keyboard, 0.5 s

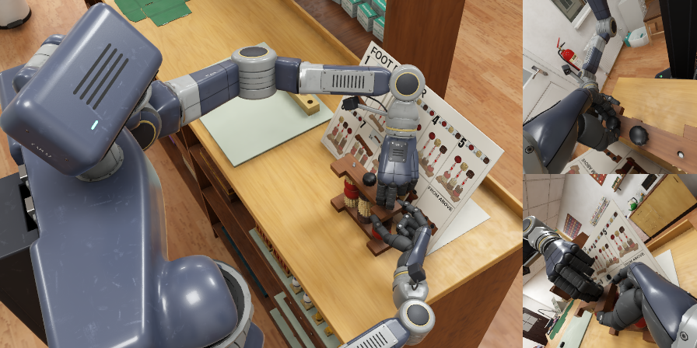R 169 976 660, -52 0 86, 86 0 52, 33, tips 15 13 124, 15 78 125, 6 45 63, -10 43 56, -22 42 51. L 165 951 690, 0 100 0, 21 0 98, 22, tips 16 -28 124, 23 -66 125, 5 -65 124, -10 -43 56, -22 -42 51. Base. Camera 1972, -8 78 62, 100 10 0

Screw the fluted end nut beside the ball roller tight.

R> s1 x15 L> s1 e28 z2 thumb 0 20 6 index 1 -12 3 middle 0 -11 4
